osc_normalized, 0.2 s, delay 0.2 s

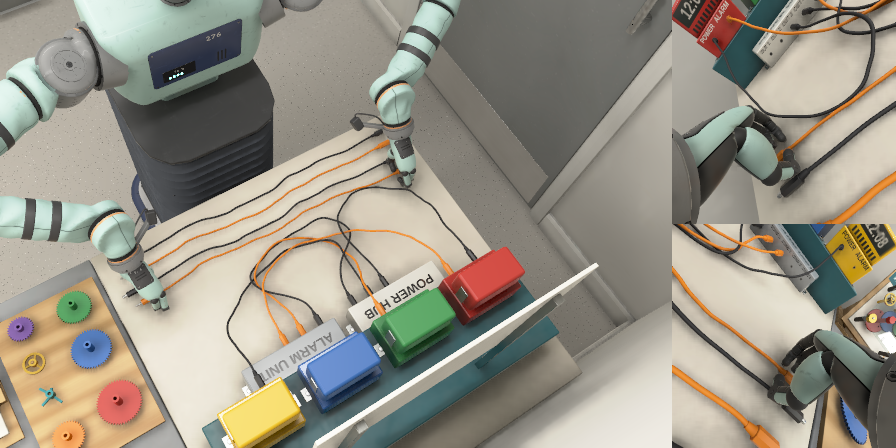R 423 -266 -1, -4 -1 -100, 100 8 -4, 7, tips 14 25 90, 15 53 92, 6 37 62. L 423 297 1, -4 0 -100, -100 0 4, 6, tips 15 -26 90, 15 -53 92, 5 -37 62. Base. Camera 910 -263 1290, -32 27 -91, 51 86 8

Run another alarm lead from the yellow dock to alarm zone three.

[0.000, 0.000, 0.000, 0.000, 0.000, 0.000, 1.00, 0.000, 0.000, 0.000, -0.003, -0.018, 0.001, 0.000, 0.000, 0.000, 0.000, 0.000, 0.000, 0.000, 0.000, 0.000, 0.90, 0.000, 0.015, 0.001, 0.007, 0.017, 0.001, 0.000, 0.000, 0.000, 0.000, 0.000, 0.000]
